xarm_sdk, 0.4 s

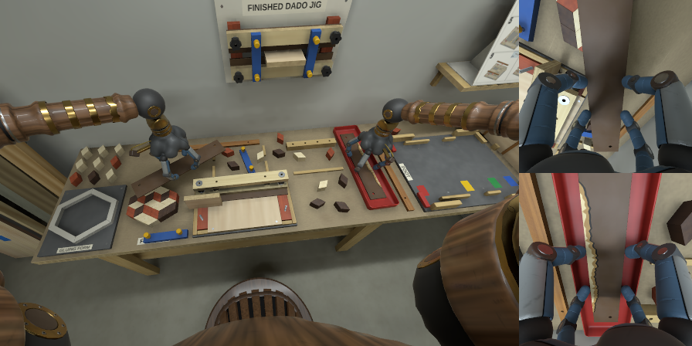R 634 -550 1, 0 0 -100, 70 72 0, 101, tips 0 -60 179, 60 0 179, 0 60 179, -60 1 179. L 632 233 110, 1 1 -100, 27 96 1, 86, tips 0 53 178, 54 -2 178, 3 -53 179, -54 3 179. Base. Camera 108 -11 784, 55 -7 -83, -13 -99 0
right.set_servo_cartesian([634.3, -550.2, 0.7, 179.9, 0.0, 135.6])
right.set_gripper_position(438)
right.move_thumb(0.0, -60.1, 178.8)
right.move_index(59.6, 0.0, 178.8)
right.move_middle(0.1, 60.1, 179.0)
right.move_ring(-59.9, 0.5, 178.6)
left.set_servo_cartesian([632.5, 233.0, 109.9, 179.5, 0.2, 164.3])
left.set_gripper_position(373)
left.move_thumb(0.0, 52.8, 178.4)
left.move_index(53.8, -2.3, 178.4)
left.move_middle(2.8, -52.6, 178.7)
left.move_ring(-54.5, 2.5, 178.6)
base.move(0.0, 0.0, 0.0)

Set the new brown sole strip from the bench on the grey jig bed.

right.set_servo_cartesian([633.8, -549.3, -0.3, 179.9, 0.0, 135.7])
right.set_gripper_position(440)
right.move_thumb(0.0, -60.1, 178.7)
right.move_index(59.9, -0.1, 178.8)
right.move_middle(-0.1, 60.7, 178.9)
right.move_ring(-59.6, 0.6, 178.6)
left.set_servo_cartesian([587.8, 181.0, 108.2, 180.1, -0.3, 199.1])
left.set_gripper_position(309)
left.move_thumb(0.0, 47.8, 177.7)
left.move_index(46.5, 0.0, 176.6)
left.move_middle(0.4, -44.9, 177.1)
left.move_ring(-46.5, -0.1, 176.9)
